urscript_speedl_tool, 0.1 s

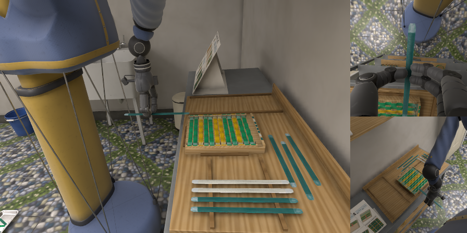R -138 412 833, -1 100 0, 10 0 100, 4, tips 0 -14 158, 15 13 160, -15 13 160. Base. Camera 499, -4 46 89, 100 9 0

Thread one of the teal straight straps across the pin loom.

speedl(in_tool([0.053, 0.041, 0.015, 0.00, 0.00, 0.00]), a=5)
rq_move(253)
set_thumb([0.000, 0.000, 0.000])
set_index([0.000, 0.000, 0.000])
set_middle([0.000, 0.000, 0.000])
set_base([0.000, -0.001, -0.01])
